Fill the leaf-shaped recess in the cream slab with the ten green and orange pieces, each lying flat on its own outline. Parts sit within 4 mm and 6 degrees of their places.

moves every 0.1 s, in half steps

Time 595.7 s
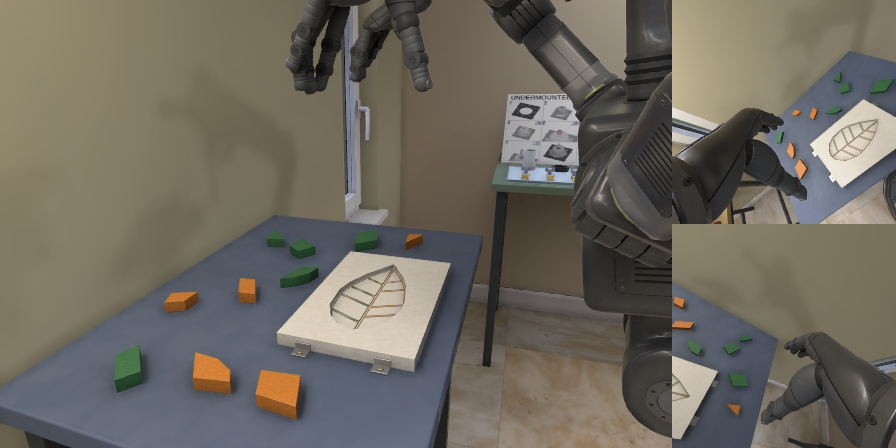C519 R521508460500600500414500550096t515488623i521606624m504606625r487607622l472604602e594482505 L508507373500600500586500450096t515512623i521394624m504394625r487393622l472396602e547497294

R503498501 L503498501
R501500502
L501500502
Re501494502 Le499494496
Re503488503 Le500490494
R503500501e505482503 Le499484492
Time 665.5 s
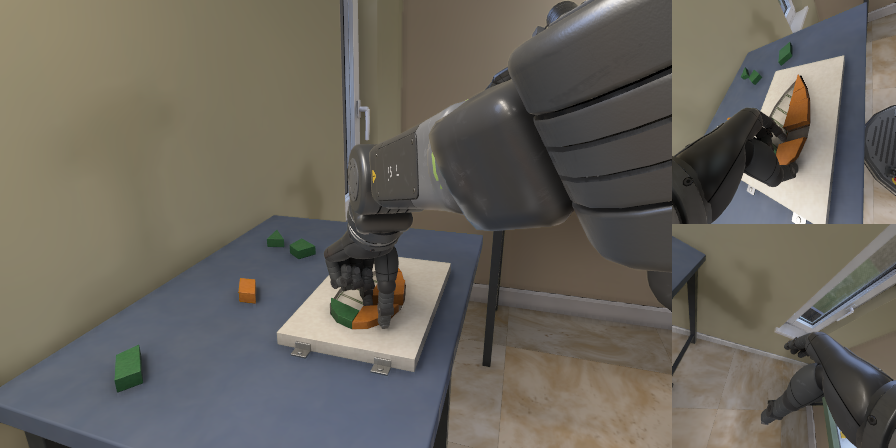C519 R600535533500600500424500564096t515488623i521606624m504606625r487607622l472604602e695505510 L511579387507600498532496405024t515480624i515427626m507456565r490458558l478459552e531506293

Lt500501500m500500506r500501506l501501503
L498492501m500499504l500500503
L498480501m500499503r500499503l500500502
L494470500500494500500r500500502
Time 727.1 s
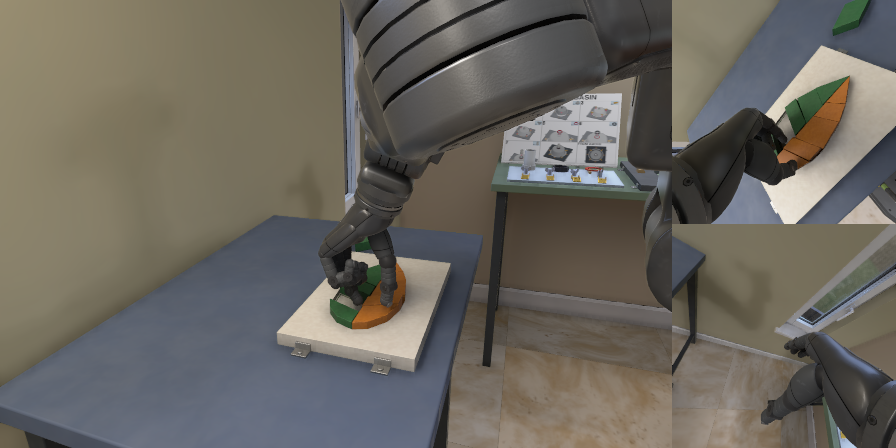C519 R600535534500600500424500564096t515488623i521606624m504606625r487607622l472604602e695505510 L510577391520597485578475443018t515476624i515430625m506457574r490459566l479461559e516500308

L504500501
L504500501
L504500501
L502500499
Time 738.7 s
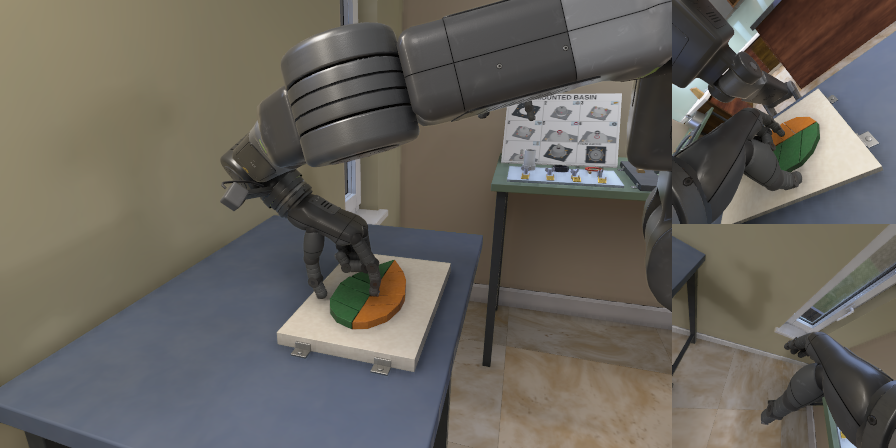C519 R600535534500600500424500564096t515488623i521606624m504606625r487607622l472604602e695505510 L502577398517598495406518530044t515495624i515416625m506457573r490460565l479461558e503510347

L497478499t500502500r500500502l501500502
L499474498t500495500e497482497
L499482498t500494500l500500501
L499490498
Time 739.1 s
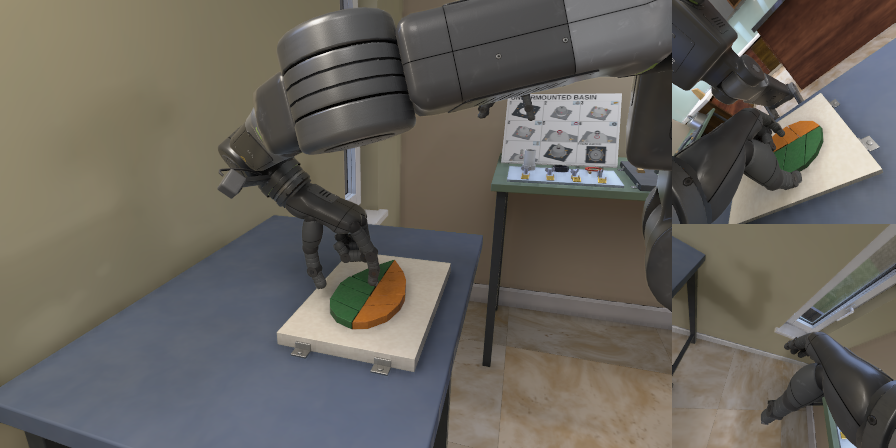C519 R600535534500600500424500564096t515488623i521606624m504606625r487607622l472604602e695505510 L502573398517598495406518530040t515492624i515416625m506457574r490459566l479461559e503507347

hold
hold
L498472492501496502500t500503500i500496500
L496446482501490504500t500508500i500491500
L493426466502484508500t500514500i500486500
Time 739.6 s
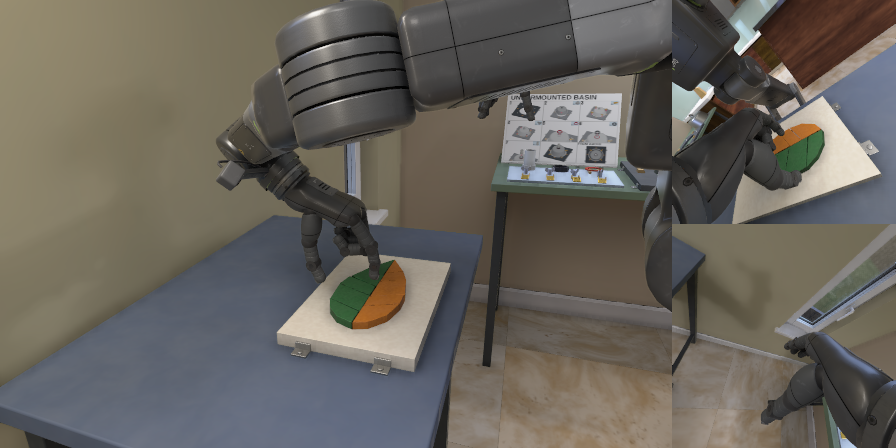C519 R600535534500600500424500564096t515488623i521606624m504606625r487607622l472604602e695505510 L502571397517598495406517529042t515492624i515414625m506457574r490460566l478461559e503505344

L493430452503478510500t500517499i500484499
L491434438504470513500t500514498i500487498
L488440430503464516500e528462399
L488448430500464515500t500503499e534466403
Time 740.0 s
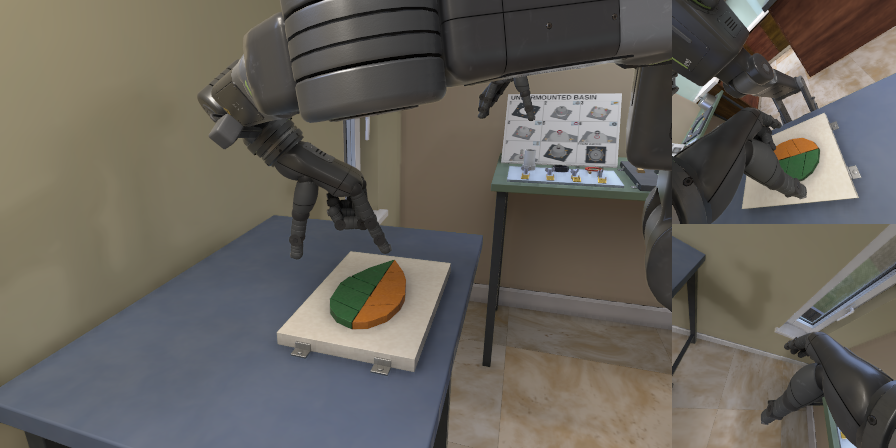C519 R600535534500600500424500564096t515488623i521606624m504606625r487607622l472604602e695505510 L500556386508600500401508511069t515511623i515397624m506457574r490460566l478461559e506498327

L488458437500468513500e533472420
L490470449501474510500
L492478463501480508500
L496488480
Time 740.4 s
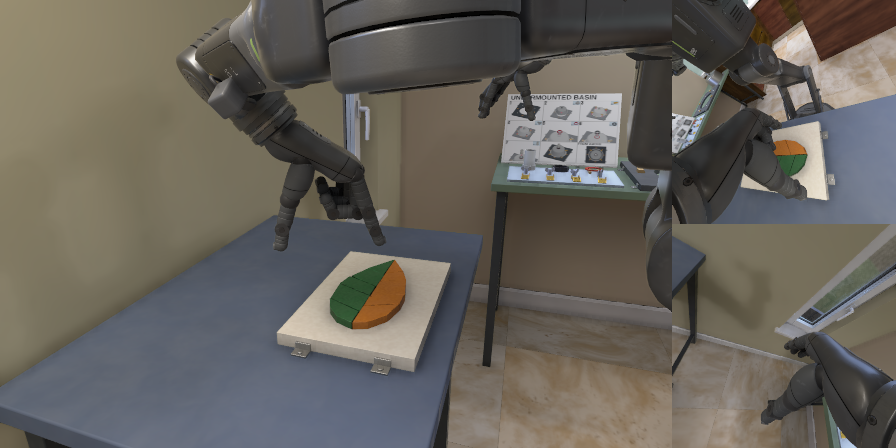C519 R600535533500600500424500564096t515488623i521606624m504606625r487607622l472604602e695505510 L498550377501600501400501494070t515512623i515398625m506457574r490460566l478461559e512494314

hold
hold
hold
hold
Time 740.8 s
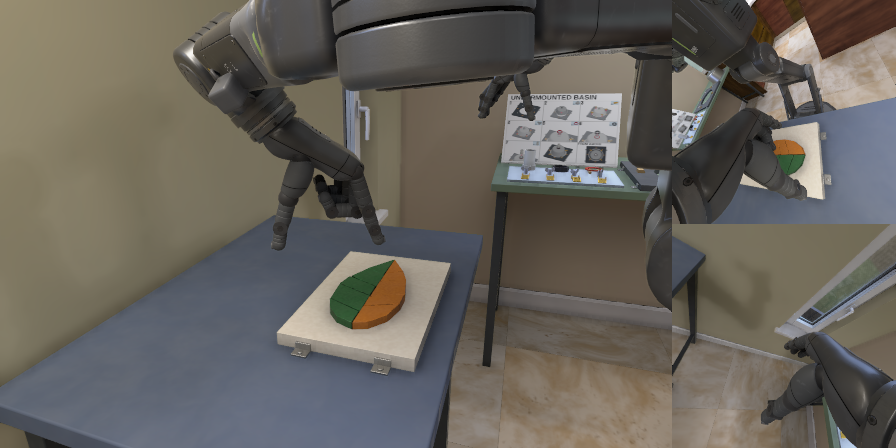C519 R600535534500600500424500564096t515488623i521606624m504606625r487607622l472604602e695505510 L498549375500600501400500491070t515512623i515398625m506457574r490460566l478461559e512494313

hold
hold
R502498499
hold
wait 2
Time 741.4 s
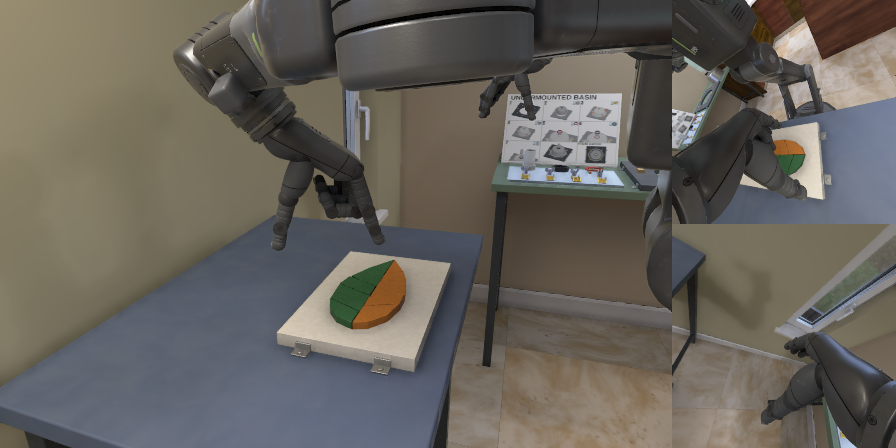C519 R600535534500600500424500564096t515488623i521606624m504606625r487607622l472604602e695505510 L498549375500600501400500491070t515512623i515397625m506457574r490460566l478461559e512494313

hold
hold
hold
hold
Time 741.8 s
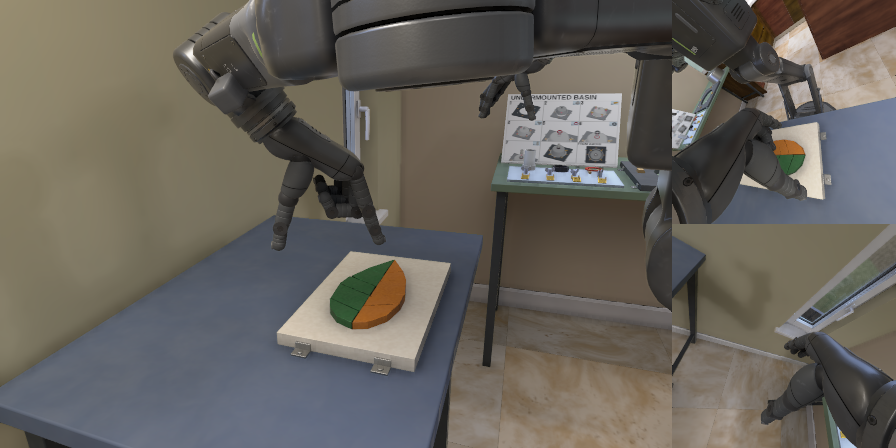C519 R600535534500600500424500564096t515488623i521606624m504606625r487607622l472604602e695505510 L498549375500600501400500491070t515512623i515397625m506457574r490460566l478461559e512494313

hold
hold
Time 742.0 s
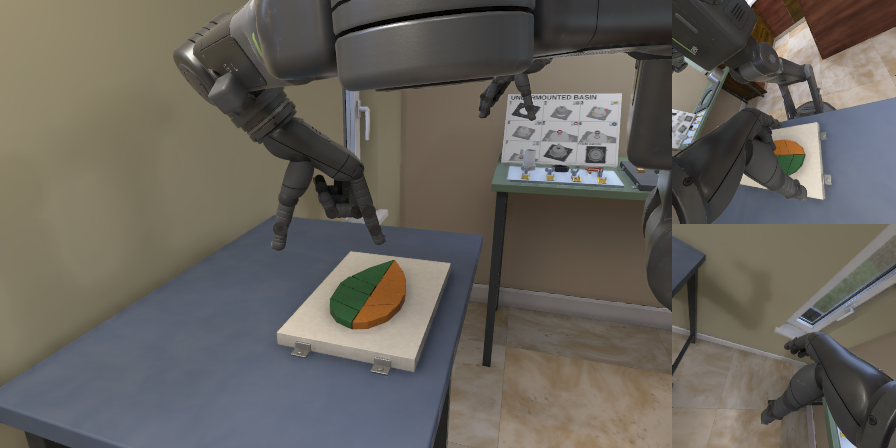C519 R600535534500600500424500564096t515488623i521606624m504606625r487607622l472604602e695505510 L498549375500600501400500491070t515512623i515397625m506457574r490460566l478461559e512494313

hold
hold
hold
hold
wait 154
done
